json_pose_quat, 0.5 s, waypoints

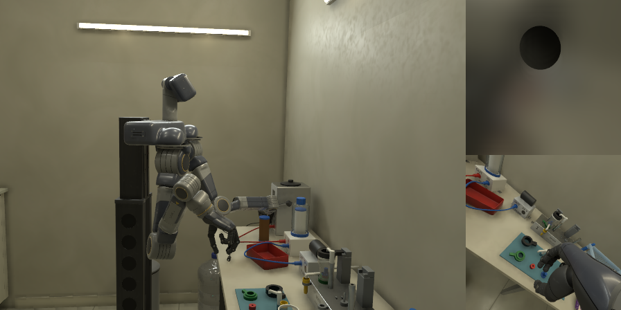R 271 -371 193, 1 0 -100, 99 16 1, 23, tips 15 28 124, 24 66 126, 7 66 125, -10 40 66, -21 40 59. L 480 490 48, 6 39 -92, 20 -90 -38, 9, tips 11 -34 124, 24 -57 125, 6 -60 126, -10 -43 56, -22 -42 51. Base. Camera 327 -1550 622, -2 99 -10, 100 3 2
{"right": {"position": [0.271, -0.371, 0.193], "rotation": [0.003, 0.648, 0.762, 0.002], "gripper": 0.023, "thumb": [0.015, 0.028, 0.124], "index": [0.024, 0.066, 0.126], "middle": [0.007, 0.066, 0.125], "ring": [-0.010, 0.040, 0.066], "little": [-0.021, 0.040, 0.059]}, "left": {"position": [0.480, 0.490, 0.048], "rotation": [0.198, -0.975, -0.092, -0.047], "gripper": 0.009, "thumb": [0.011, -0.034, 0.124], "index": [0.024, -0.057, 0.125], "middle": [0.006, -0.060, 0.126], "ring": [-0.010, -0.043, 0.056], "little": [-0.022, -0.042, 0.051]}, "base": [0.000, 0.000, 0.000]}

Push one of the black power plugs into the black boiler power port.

{"right": {"position": [0.273, -0.370, 0.192], "rotation": [0.001, 0.648, 0.762, 0.002], "middle": [0.007, 0.065, 0.125]}, "left": {"position": [0.479, 0.488, 0.047], "rotation": [0.197, -0.974, -0.095, -0.055], "gripper": 0.026, "thumb": [0.013, -0.025, 0.124], "index": [0.023, -0.067, 0.125], "middle": [0.006, -0.068, 0.125], "ring": [-0.010, -0.043, 0.059], "little": [-0.021, -0.040, 0.054]}, "base": [0.000, 0.000, -0.001]}
